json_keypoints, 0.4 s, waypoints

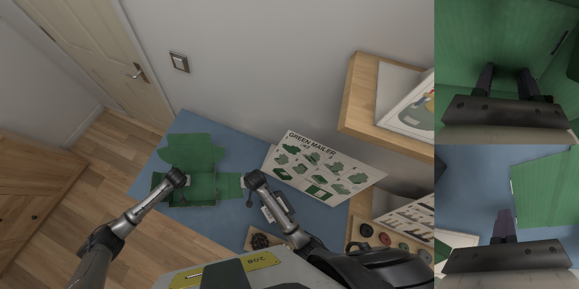R 265 -186 45, 0 0 -100, 17 99 0, 0. L 346 150 15, 0 0 -100, 17 99 0, 45. Base. Head -12 69. Camera 215 -11 852, 36 -7 -93, -20 -98 0
{"right": {"points": [265.0, -185.7, 164.7, 263.3, -195.6, 44.7, 266.7, -175.8, 44.7]}, "left": {"points": [345.8, 150.5, 134.7, 351.6, 182.5, 14.7, 340.6, 118.1, 14.8]}, "base": [0.0, 0.0, 0.000], "head": [-0.201, 1.200]}

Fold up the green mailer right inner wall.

{"right": {"points": [264.3, -185.9, 142.6, 262.6, -196.0, 22.6, 265.8, -176.2, 22.6]}, "left": {"points": [342.5, 152.6, 120.8, 348.0, 185.3, 0.9, 337.0, 120.6, 0.7]}, "base": [-0.1, -0.1, 0.000]}
